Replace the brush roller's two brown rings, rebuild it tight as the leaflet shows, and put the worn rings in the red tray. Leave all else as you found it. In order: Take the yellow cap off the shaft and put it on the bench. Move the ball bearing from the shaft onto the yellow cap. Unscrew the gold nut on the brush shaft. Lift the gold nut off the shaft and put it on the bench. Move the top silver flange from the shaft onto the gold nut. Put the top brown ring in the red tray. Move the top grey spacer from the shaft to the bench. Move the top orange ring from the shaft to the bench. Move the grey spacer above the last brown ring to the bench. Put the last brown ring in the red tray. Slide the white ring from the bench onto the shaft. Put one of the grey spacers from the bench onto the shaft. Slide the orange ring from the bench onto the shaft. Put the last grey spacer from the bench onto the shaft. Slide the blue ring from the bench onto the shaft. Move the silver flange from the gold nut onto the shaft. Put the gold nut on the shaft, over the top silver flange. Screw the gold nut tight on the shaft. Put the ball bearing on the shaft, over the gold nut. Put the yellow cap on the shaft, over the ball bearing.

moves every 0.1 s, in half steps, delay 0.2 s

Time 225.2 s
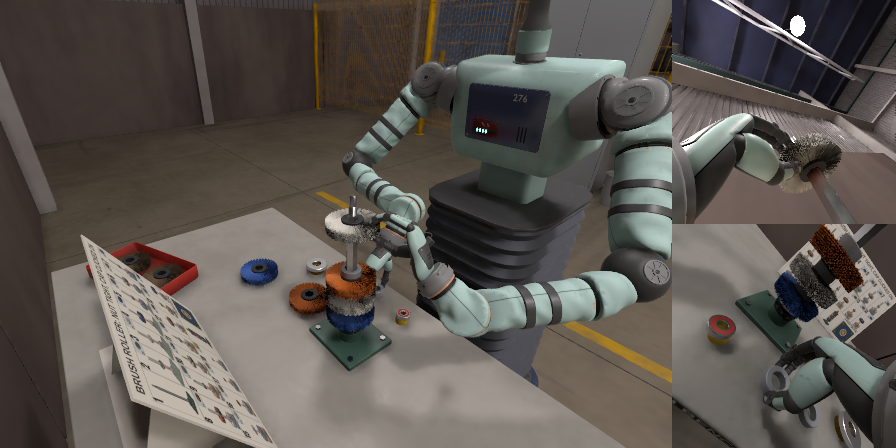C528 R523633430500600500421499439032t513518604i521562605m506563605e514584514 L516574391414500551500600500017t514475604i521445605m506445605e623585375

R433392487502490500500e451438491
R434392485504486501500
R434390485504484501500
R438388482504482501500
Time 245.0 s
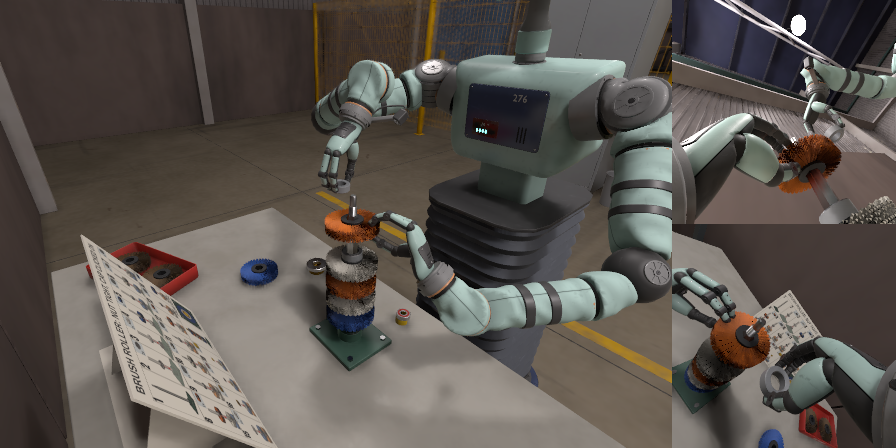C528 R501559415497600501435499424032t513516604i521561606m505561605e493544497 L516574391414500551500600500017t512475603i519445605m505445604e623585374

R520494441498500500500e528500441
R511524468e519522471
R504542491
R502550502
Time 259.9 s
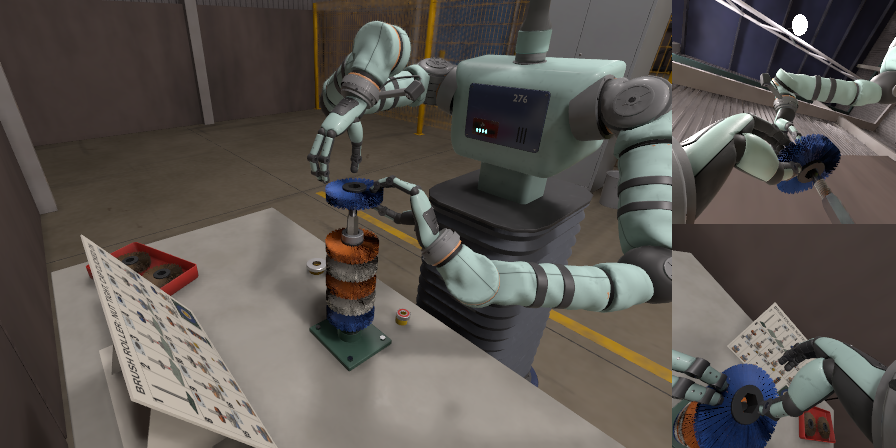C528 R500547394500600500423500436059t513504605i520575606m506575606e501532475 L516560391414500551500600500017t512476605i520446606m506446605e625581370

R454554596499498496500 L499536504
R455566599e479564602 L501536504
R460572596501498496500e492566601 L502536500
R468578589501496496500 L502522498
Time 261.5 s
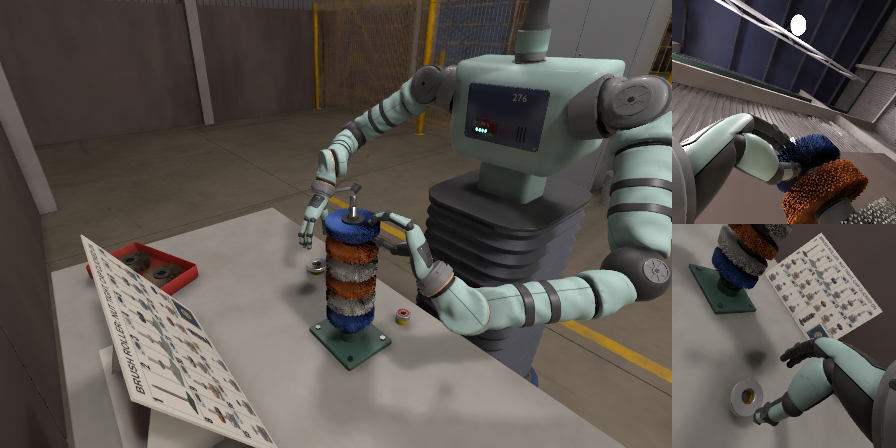C528 R486620459500600500446500416069t512498605i520580606m505580606e513571551 L516574391414500551500600500017t512476605i520446606m506446605e623585374

hold
hold
Lt501475491i499513496m499511496
hold
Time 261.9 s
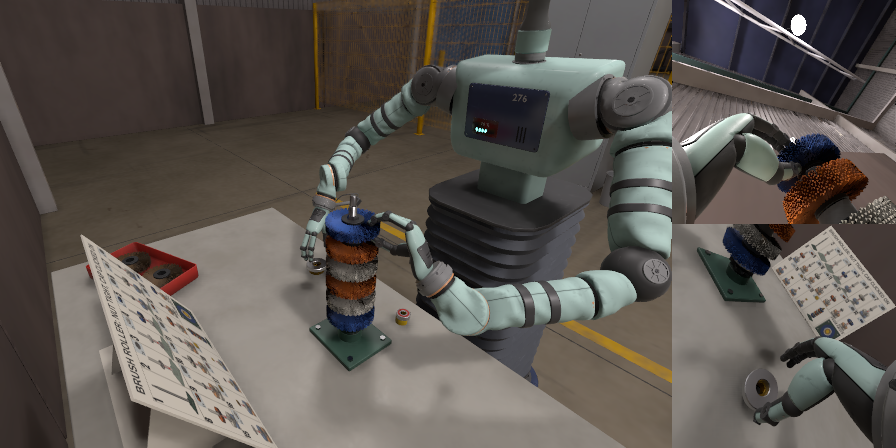C528 R486628460500600500447500415069t512498605i520580606m505580606e517575551 L516574391414500551500600500017t512476605i520446606m506446605e623585374

hold
hold
hold
R503496497 L504496499t502476491i498511496
hold
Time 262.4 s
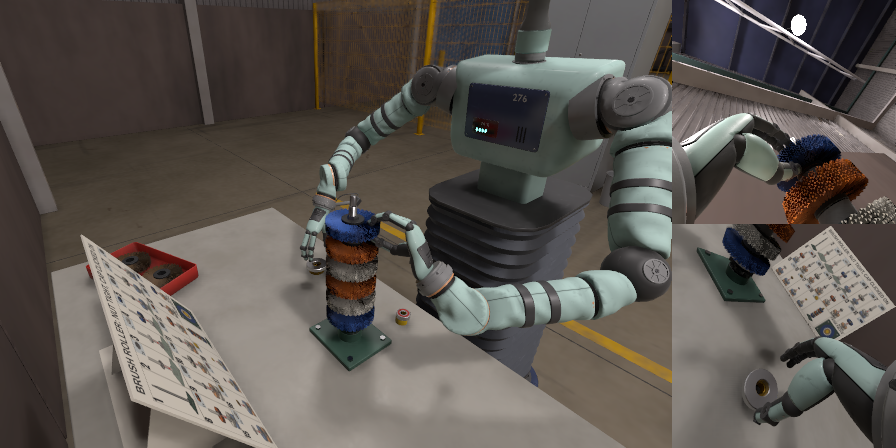C528 R486627460500600500446500416069t512498605i520580606m505580606e517575551 L516574391414500551500600500017t512476605i521446606m506446605e623585375

L503498497t502477491m499510496
hold
L504496499
R502500500 Lt501482494i498509497m499508497
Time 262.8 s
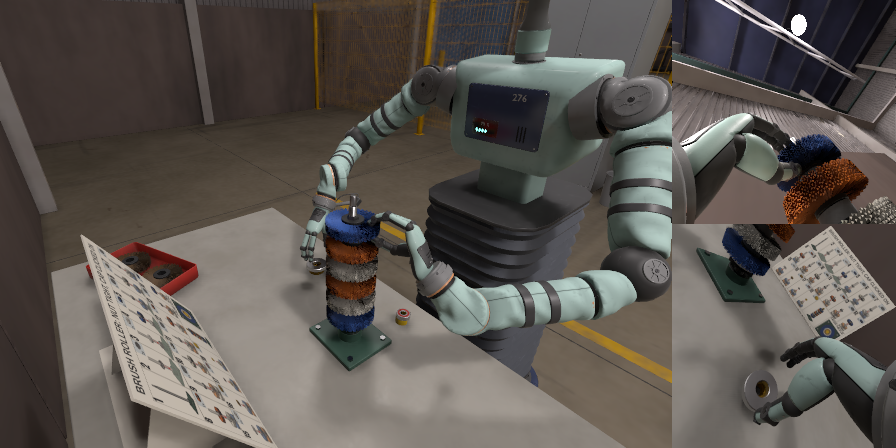C528 R486627460500600500446500416069t512498605i520580606m505580606e517576551 L516574391414500551500600500017t512476605i521446605m506446605e623585374

R498518500 Lt500494498i500503499m500503499
R496536499 Lt500501500i500499500m500499500
R500540498 Lt500501500i500498500
R502536500 Lt500501500i500498500m500498500
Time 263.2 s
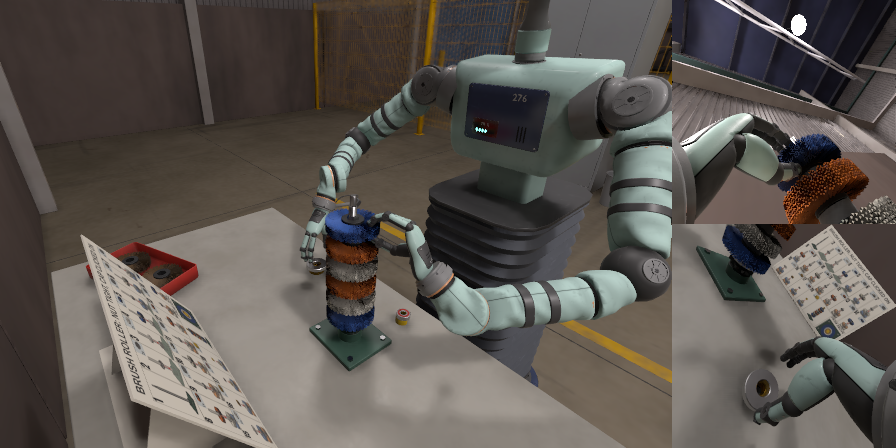C528 R486629460500600500446500416069t512498605i520580606m505580606e517576550 L516574391414500551500600500018t512477605i520446605m505446605e623585374

R502520500 Lt500501500i500498500m500497500
Lt500504500i500496500m500495500
Lm500497500
Rt500502500i500498500m500498500 Lt501502500
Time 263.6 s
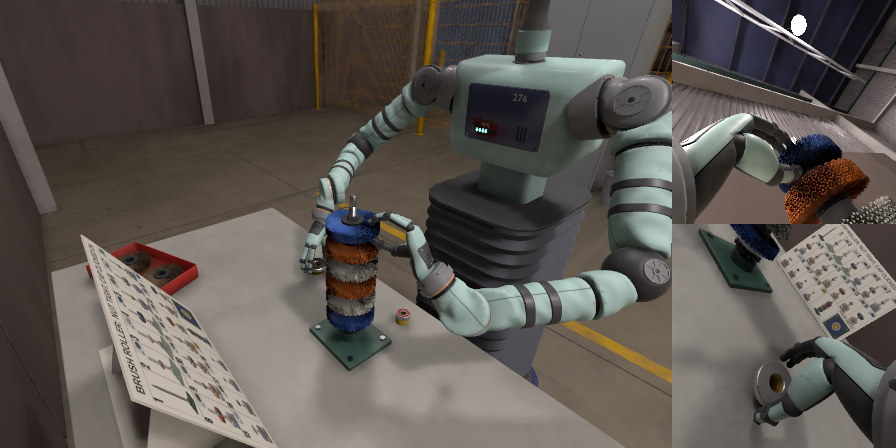C528 R485637459500600500446500416069t512498605i520580606m505580606e519579549 L516574391414500551500600500023t512479605i521444605m506443605e623585374

Rt500507500i500492500m500493500 Lt501500500
Rt500511500i500489500m500489500
Rt500510500i500489500m500489500 Lt500499500
Rt500500499i500501500m500500499
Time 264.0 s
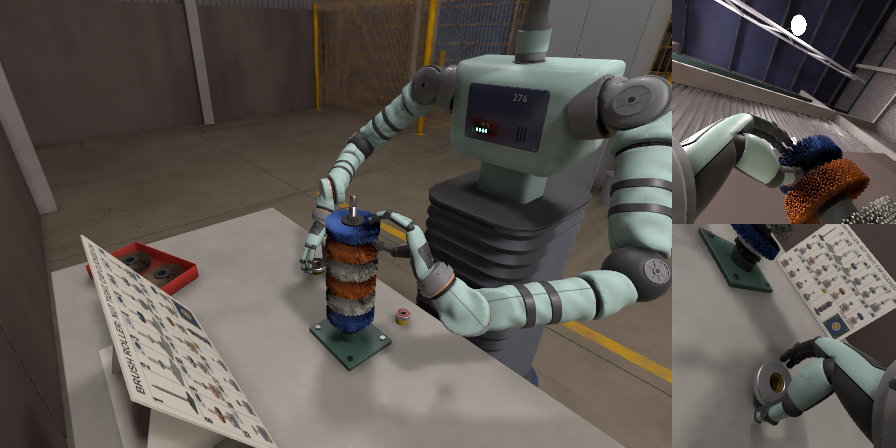C528 R485637459500600500446500416064t513501605i520577606m505578606e519579549 L516574391414500551500600500029t512482605i521440605m506440605e623585374

Rt501508500i499498500m500499499
Rt501519499i499493500m500494499
Rt501523497i499489499m500490498
Rt501521497
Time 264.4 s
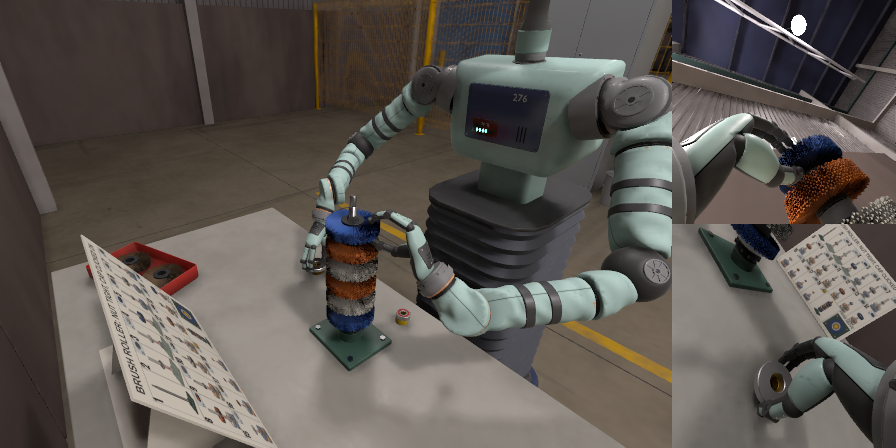C528 R485637459500600500446500416054t513506604i520572606m505572605e519579549 L516574391414500551500600500029t513481605i521440605m506440605e623585374

Rt501524496i499485498m500486497
Ri499485498
hold
hold
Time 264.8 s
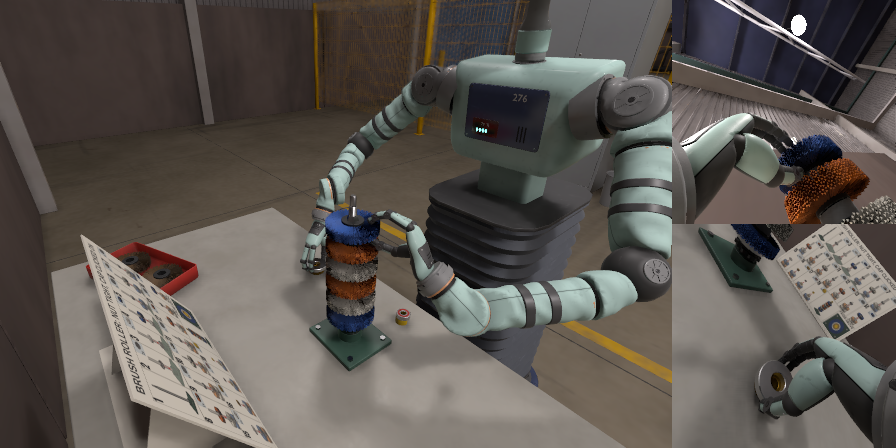C528 R485637459500600500446500416050t513508605i520571605m505571605e519579549 L516574391414500551500600500029t513481605i521440605m506440605e623585374

R502470498 L521496490
R505440495 L542496479
R512418476 L558494468498500500500
R516408455502500498500 L568492462
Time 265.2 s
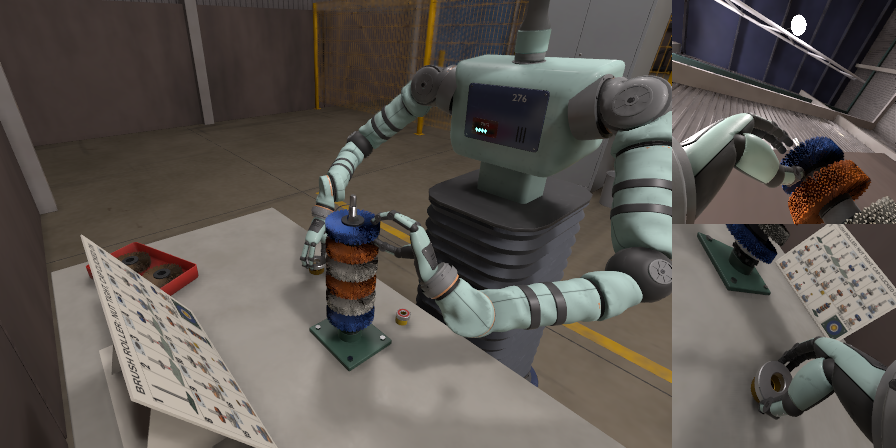C528 R485633459500600500446500416050t513508605i520570605m505571605e519579549 L519574389414500551500600500029t513481605i521440605m506440605e624585374

R516400440505502497500 L578490456500500500500
R513394433505502495500 L582488453502500502500
R511390433503502497500 L573488459
R511390435502502498500 L556490472
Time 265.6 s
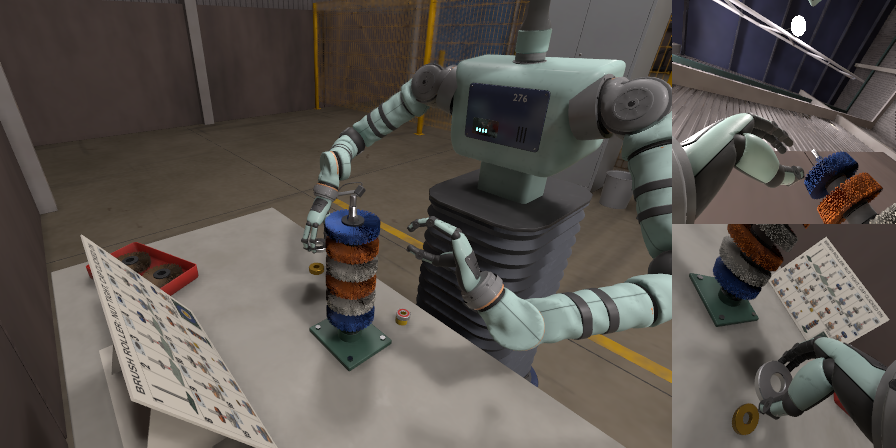C528 R488613449501600502446502416050t513508605i520570605m505570605e512575543 L534572380414501550501600499028t513481605i521440605m506440605e638582369

R512390437 L530494486
R512390437498498500500 L511496496
R512390437496498501500
R514392438495498503500
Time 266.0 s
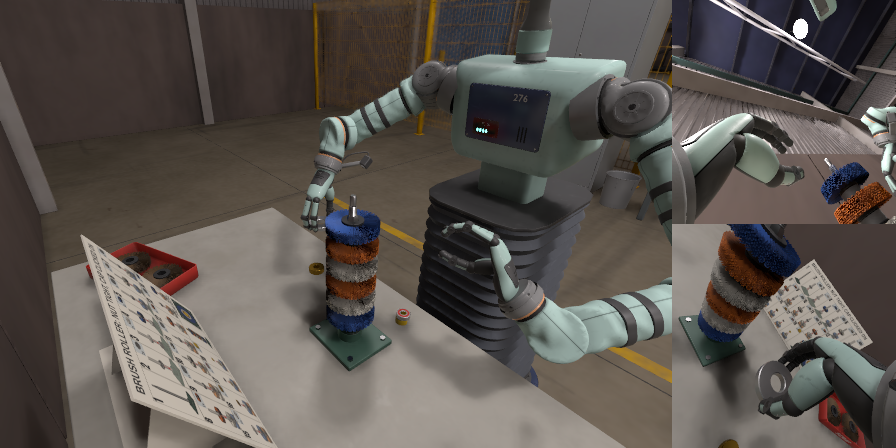C528 R490590434503600503445504417050t513508605i520570605m505570605e501566526 L544571375414500550500600500028t513481605i521440605m506440605e648579367

R520392437497498503500
R523394435497498503500 L502496502
R530398431e496438409
R535404428
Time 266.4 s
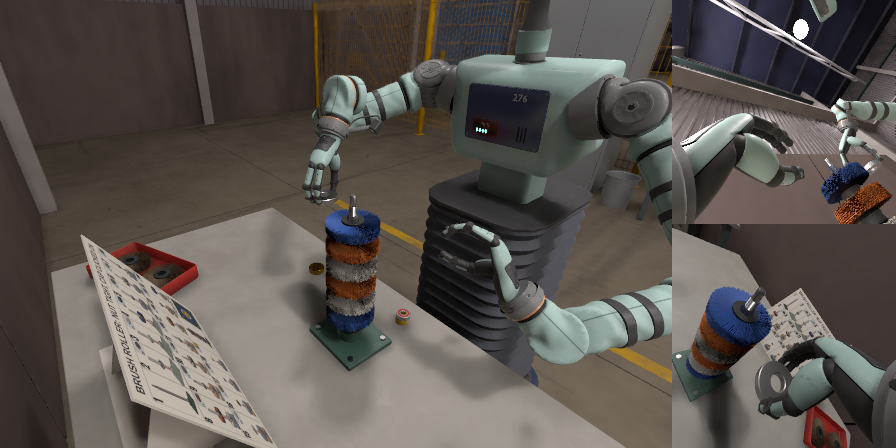C528 R493567420501600501446501416050t513508605i520570605m505570605e494553509 L544571375414500551500600500028t513481605i521440605m506440605e648579367

R541420427
R546442431
R539482445
R528520465
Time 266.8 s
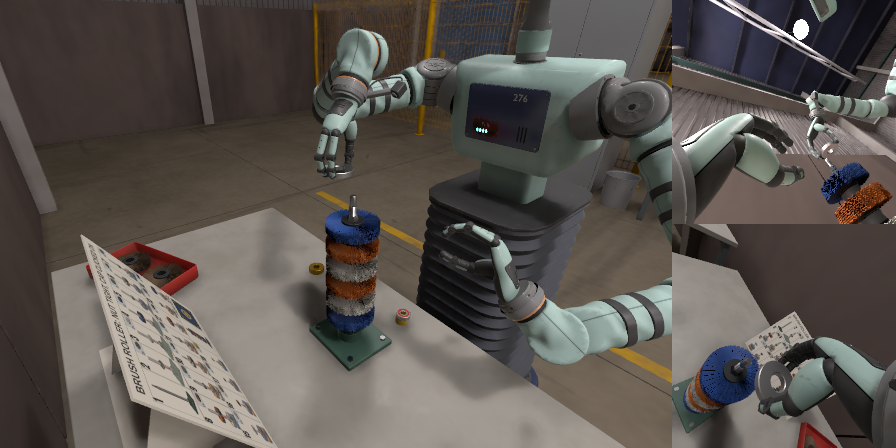C528 R501548403500600501446501416050t513508605i520570605m505570605e495539490 L544571374414500551500600500028t513481605i521440605m506440605e648579367

R515544487
R504552499
R499554504e507548506
R501552504
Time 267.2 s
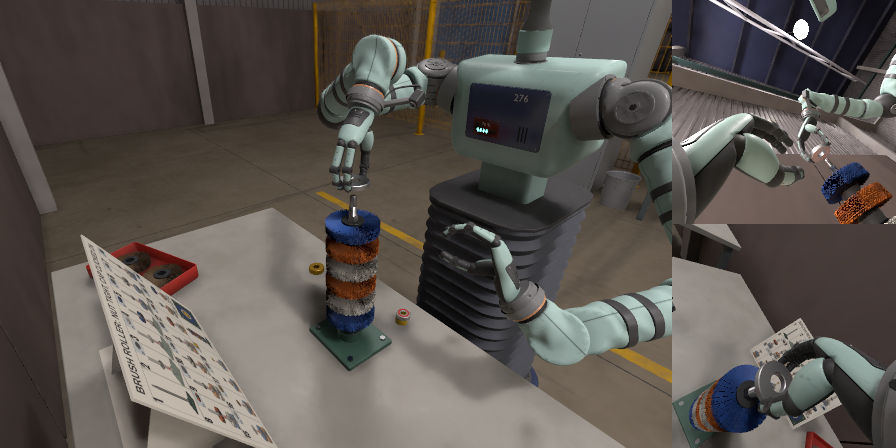C528 R506554396500600501446501416050t513508605i520570605m505570605e498538481 L544571374414500551500600500028t513481605i521440605m506440605e648579367

R502548502
R502544502t501519497i499490499m500491498
R502526502t500507500i500497500m500497500
R501506504t500499500i500501500m500501500
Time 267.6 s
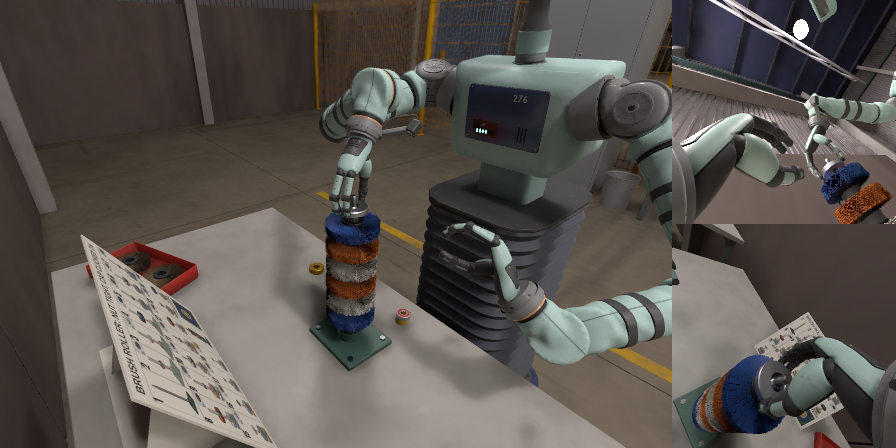C528 R506565396500600500446500416050t513508605i520570605m505570605e500547483 L544571374414500551500600500028t513481605i521440605m506440605e648580367

Rt500499500i500501500
Rt500499500i500502500m500502500
Rt500499500i500502500m500502500
Rt500495500i500506500m500506500
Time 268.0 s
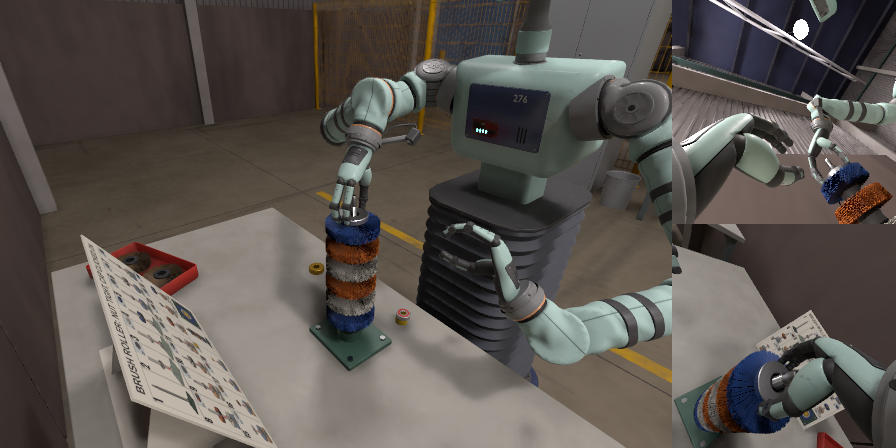C528 R506568396500600500446500416054t513505605i520572605m505572605e500550484 L544571374414500551500600500028t513481605i521440605m506440605e648579367

hold
hold
hold
hold
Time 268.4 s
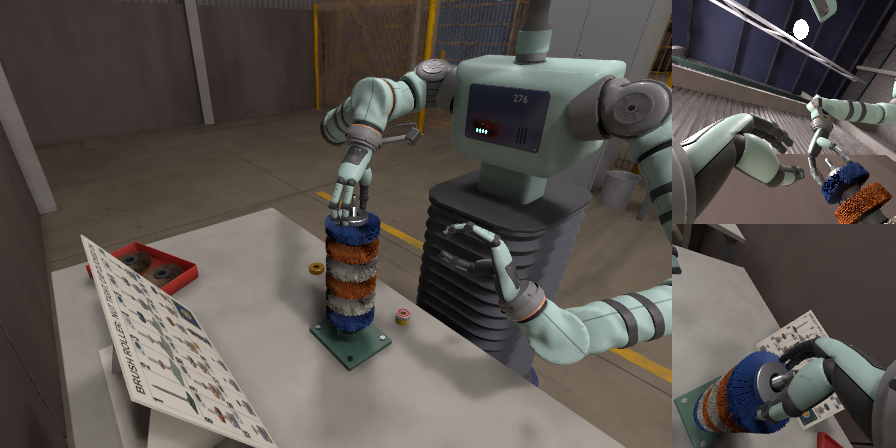C528 R506568396500600500446500416064t513501605i521577605m505578605e500550484 L544571374414500551500600500028t513481605i521440605m506440605e648580367

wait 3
R501498504 L499496506
R501498506
hold
hold
R500496502
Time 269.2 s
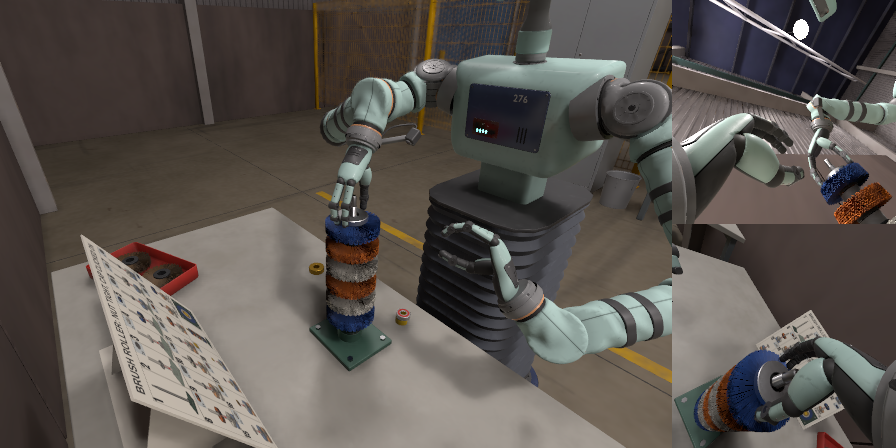C528 R506568397500600500446500416065t513500605i521578605m505578605e500550484 L543571375414500551500600500028t513481605i521440605m506440605e648580367

R500492502
R502468502
R502440502
R501430504
R496436509t500502500i499497500m500497500
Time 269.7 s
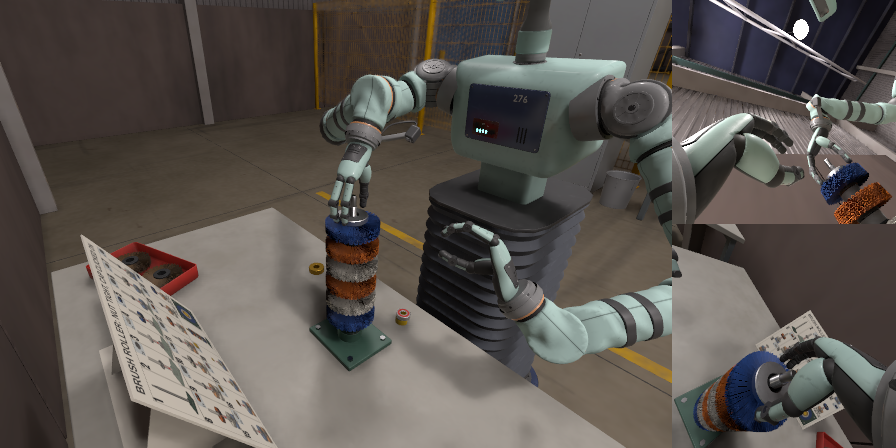C528 R506565397500600500446500416065t513500605i521578605m505578605e500548484 L543571375414500551500600500028t513481605i521440605m506440605e648580367

R481464529500500502500t500504500i499495500m500495500
R464494551499500504500i500495500
R451526573497502505500t500504500m501496500
R448550587t500504500i500498500e486554591
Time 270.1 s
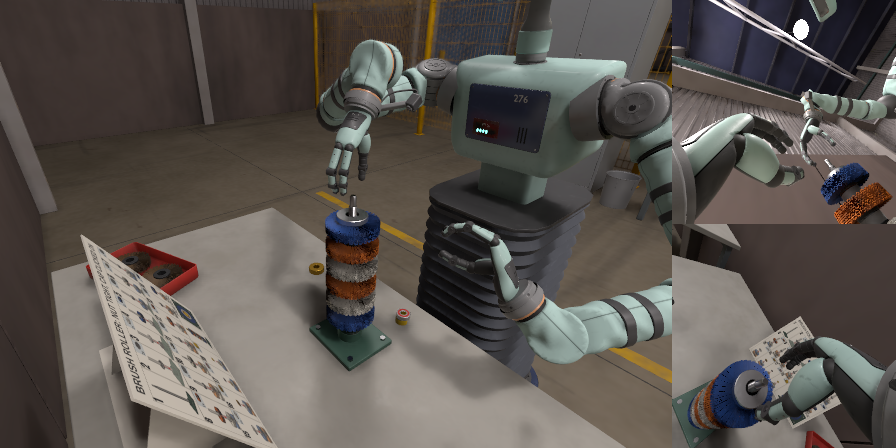C528 R505554399499600500447500415061t513502605i520575605m505576605e497540484 L544571375414500551500600500028t513481605i521440605m506440605e648580367

R453564590499500504500t500505500i500497500m500497500e495560595
R460572587t500501500i500499500m500499500e502558599
R468578585t500505500i500497500m500497500e511554597
R475580585t500499500i500501500m500501500e519550597
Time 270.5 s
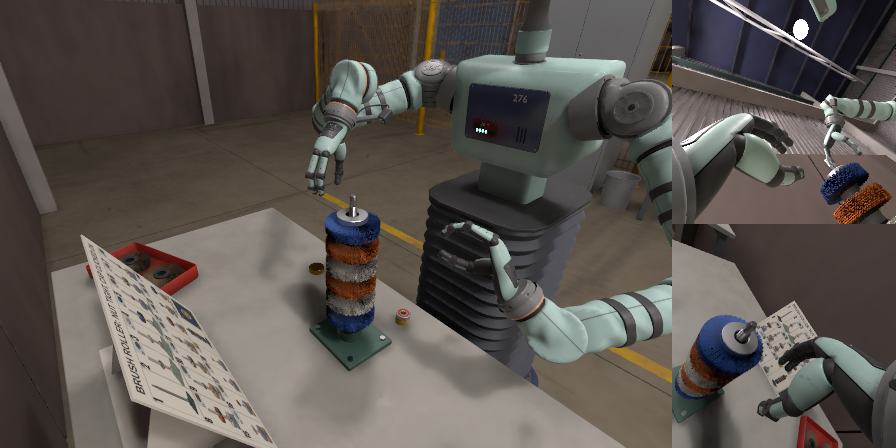C528 R494563416496600498446496416052t513507605i520571605m506572605e494550503 L543571375414500551500600500028t513481605i521440605m506440605e648580367

R478584581t500499500e528546594
R482588578502500498500e535542590
R489592577503500497500
R491594574501500496500
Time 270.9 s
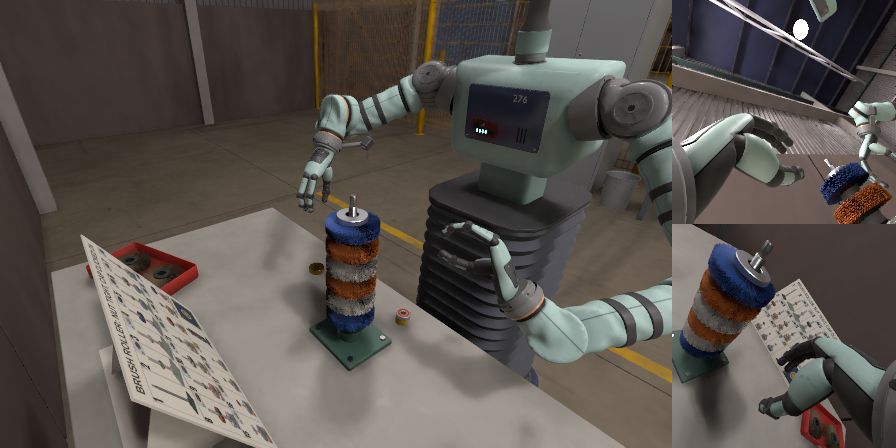C528 R487582434495600498446496416051t513508605i520571605m506571605e498561525 L543571375414500551500600500028t513481605i521440605m506440605e648580367

R497596569501500496500
R500598562
R502604554503500497500
R504604544
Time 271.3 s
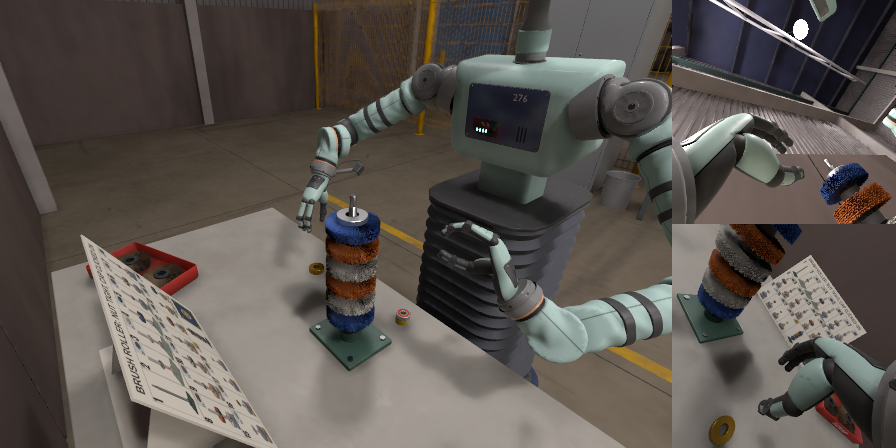C528 R485600448498600499446498416052t513507605i520572605m505572605e508569543 L543571375414500551500600500028t513481605i521440605m506440605e648579367

R503592525
R502570509
R503536503
hold
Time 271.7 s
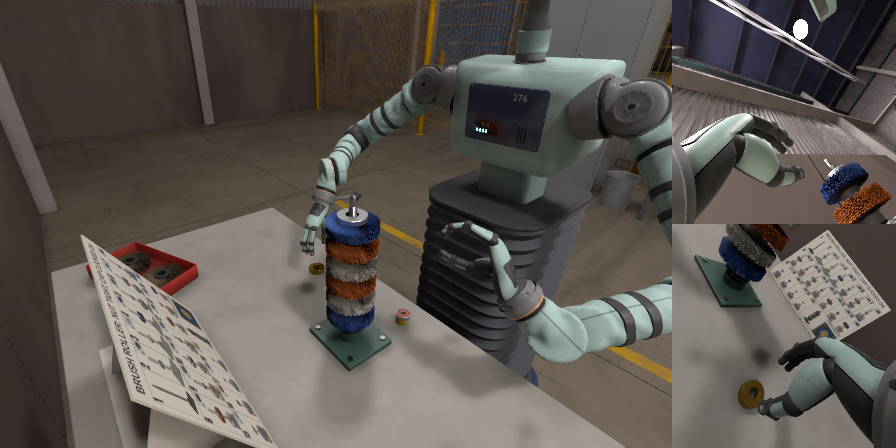C528 R486625459500600500447500415052t513507605i520572605m505572605e516575550 L543571375414500551500600500028t513481605i521440605m506440605e648579367

R502498500
hold
hold
hold
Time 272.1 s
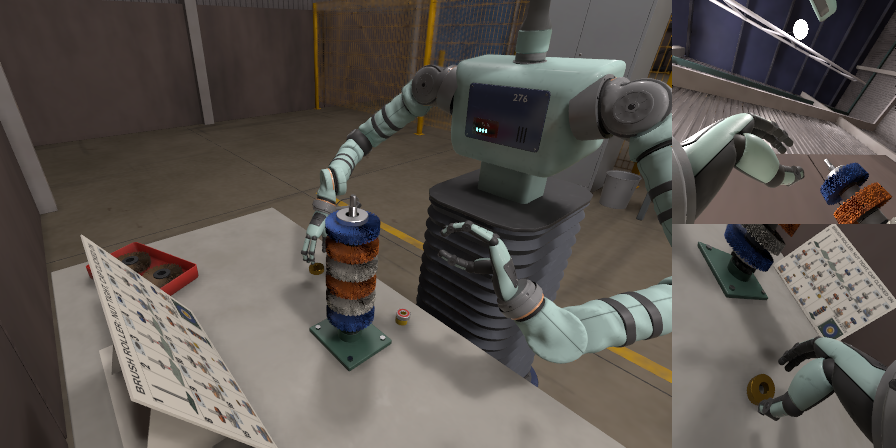C528 R486630459500600500446500416052t513507605i520572605m505572605e518577550 L543571375414500551500600500028t513481605i521440605m506440605e648579367

hold
hold
R502496500
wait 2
R498518500
R496540499
R496544499
R500536500
R502520500
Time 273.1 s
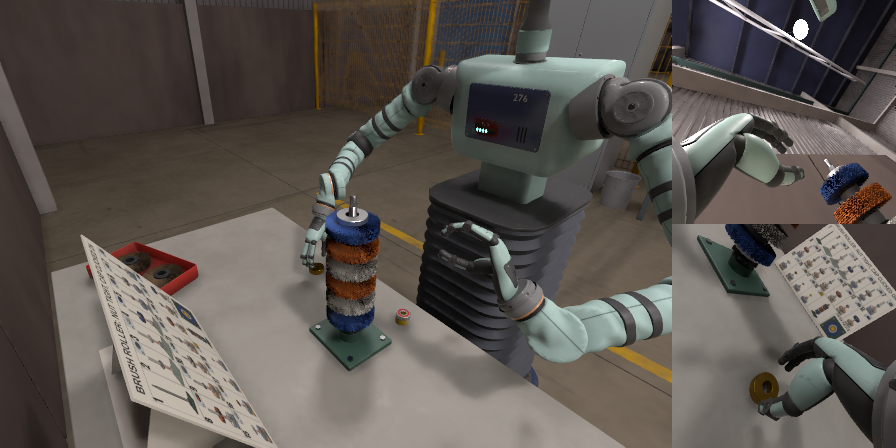C528 R485635459500600500446500416052t513507605i520572605m505572605e519579549 L543571375414500551500600500028t513481605i521440605m506440605e648579367

hold
R502498502
Rt500502500i500497500m500497500
Rt500508500i500491500m500492500
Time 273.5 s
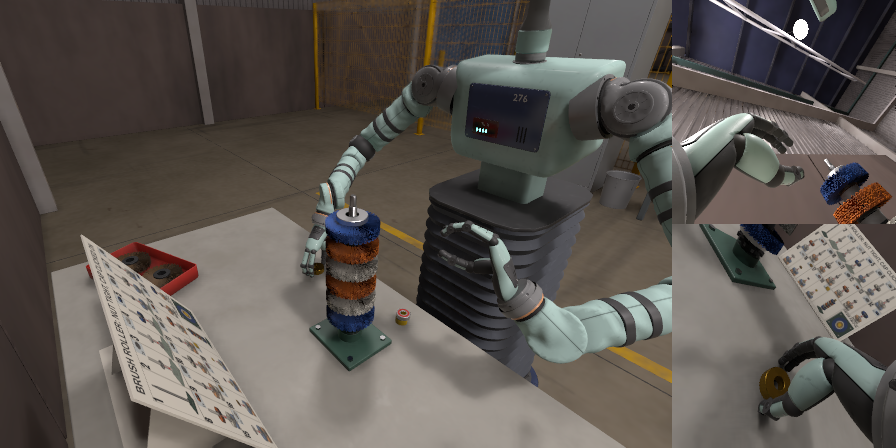C528 R485640459500600500446500416052t513507605i520572605m505572605e520581547 L543571375414500551500600500028t513481605i521440605m506440605e648579367

Rt500511500i500488500m500488500
Rt500511500i500488500m500488500
Rt500498500i500495500m500498500
Rt501508498i499497499m500497498
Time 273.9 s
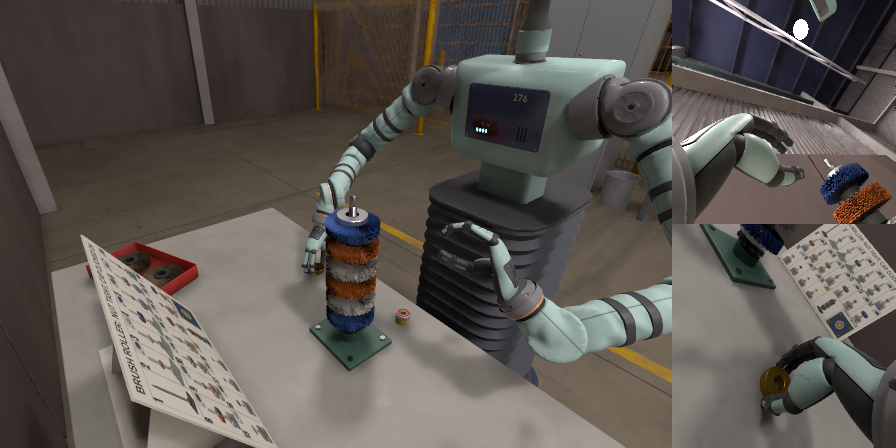C528 R485640459500600500446500416037t513513605i520563605m505564605e520581547 L543571375414500551500600500028t513481605i521440605m506440605e648579367

Rt502519496i499494498m500494497
Rt502527493i499491498m500490497
Ri499489498
Rt502525493i498487497m499487496
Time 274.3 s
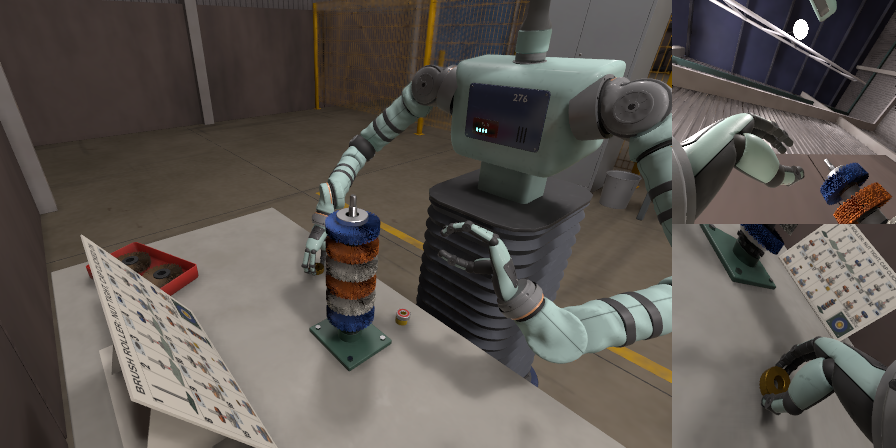C528 R485640459500600500446500416035t513514604i520562605m505563605e520581547 L543571375414500551500600500028t513481605i521440605m506440605e648579367

Rt502524494
Ri498486497
hold
R502492500
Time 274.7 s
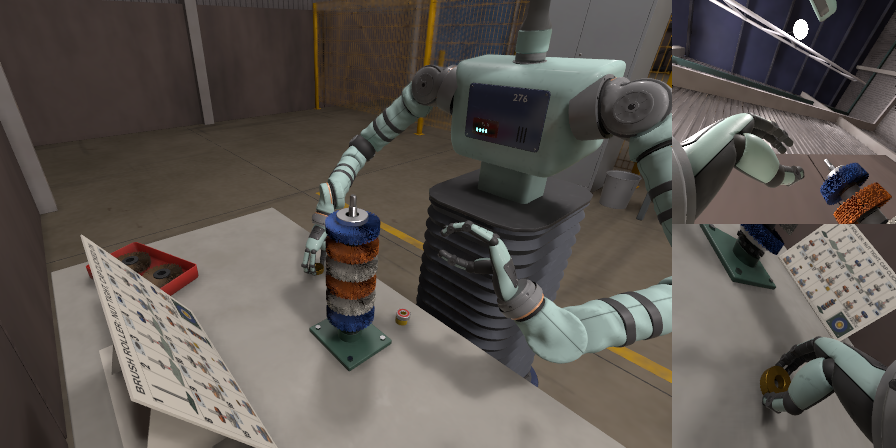C528 R485640459500600500446500416034t513515604i520562605m504562605e520581547 L543571375414500551500600500028t513481605i521440605m506440605e648579367

R502468500
R501440496500498500500
R501420476500490500500
R501408457500482498500
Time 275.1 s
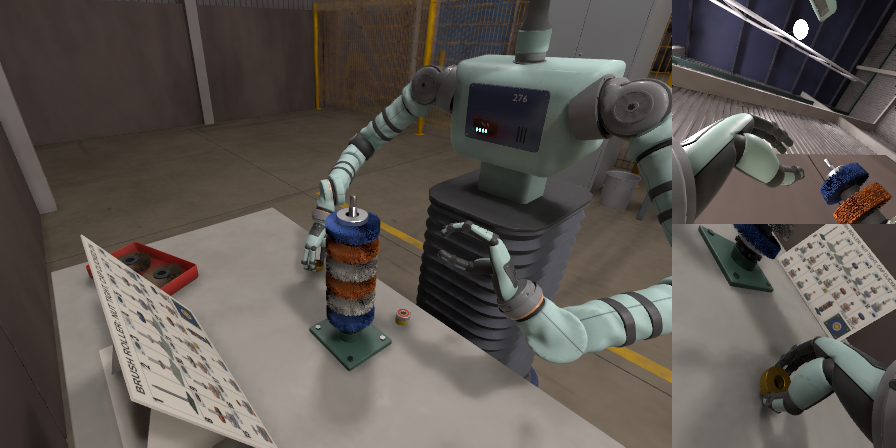C528 R485636459500600500447500415034t513515604i521561605m504562605e520580548 L543571375414500551500600500028t513481605i521440605m506440605e648579367

R503398443500478498500
R504390437500474500500
R508388436502472500500
R510386439502470498500e451454438
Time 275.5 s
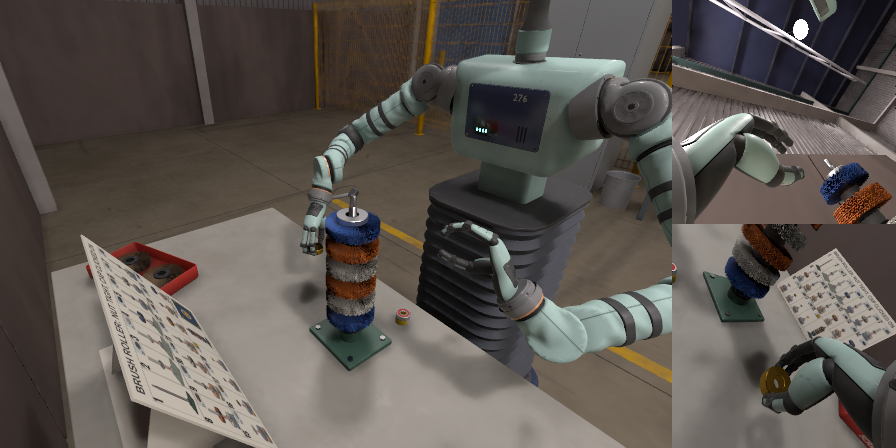C528 R485616449500600500459500409034t513515604i521561605m504562605e511573544 L543571375414500551500600500028t513481605i521440605m506440605e648579367

R513386441500466498500
R515384442500464498500
R517384444500462498500
R519382445498460498500
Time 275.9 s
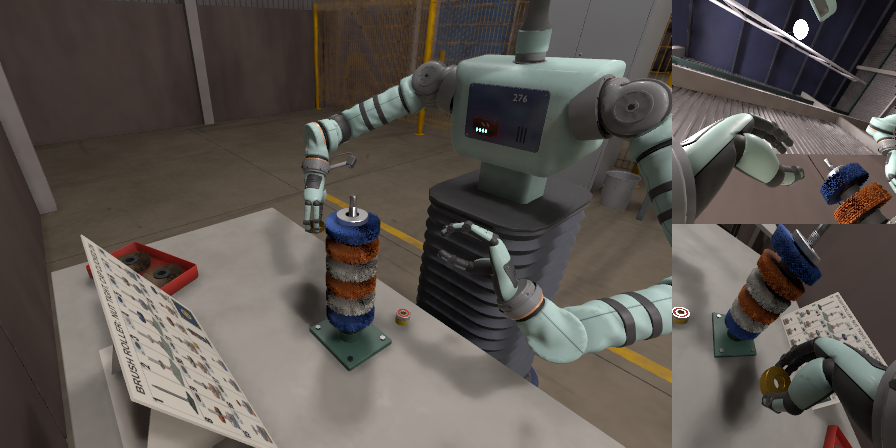C528 R487592436500600502481502402034t513515604i521561605m504562605e500562531 L543571375414500551500600500028t513481605i521440605m506440605e648579367

R523384446498458500500
R527386445498456500500
R532390442498456500500e492444408
R537396437498456500500t501525494m501488497
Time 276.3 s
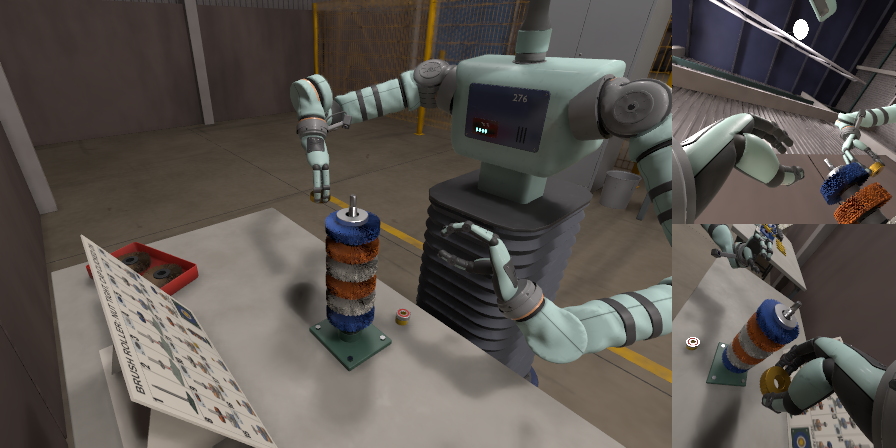C528 R491568423500600502512502401034t513515604i521561605m504562605e492548516 L543571375414500551500600500028t513481605i521440605m506440605e648579367

R543408430498456500500
R546428422498458500500
R543468428498466502500
R536506442498476502500
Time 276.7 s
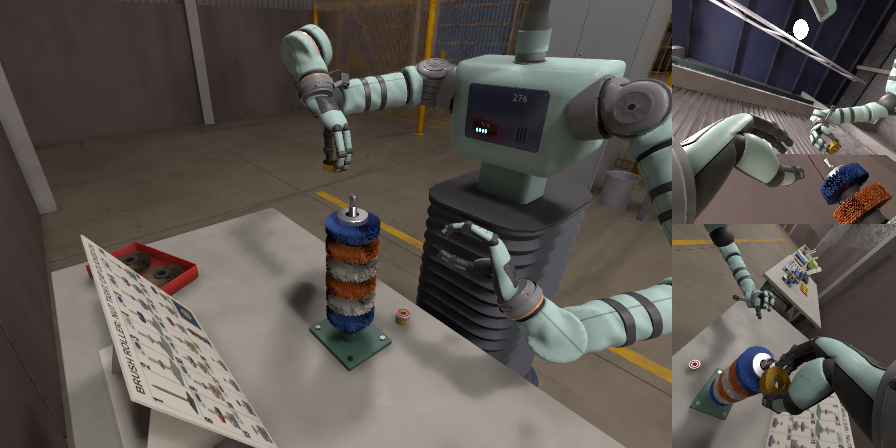C528 R500547408500600501545501411034t512515605i521561605m506562605e492535496 L543571375414500551500600500028t513481605i521440605m506440605e648579367

R522532466498488500500
R509546488
R502530500
R502508502
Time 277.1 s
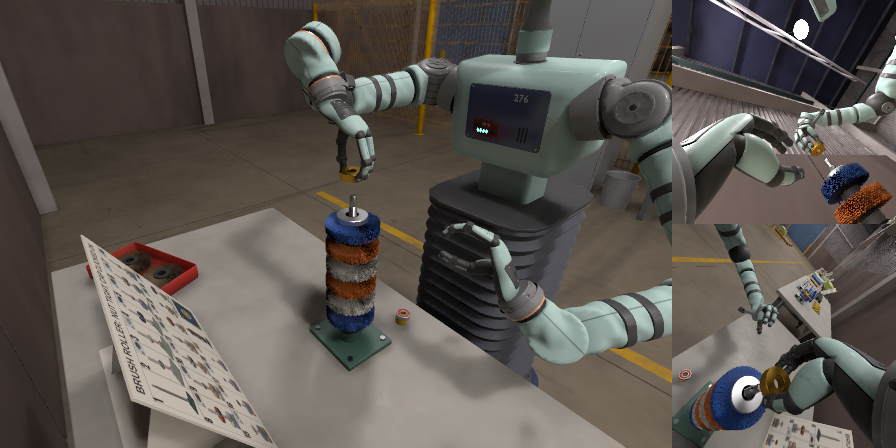C528 R506550396500600501558500419034t512515605i521561605m506562605e498533480 L544571375414500551500600500028t513481605i521440605m506440605e648579367

hold
hold
hold
hold
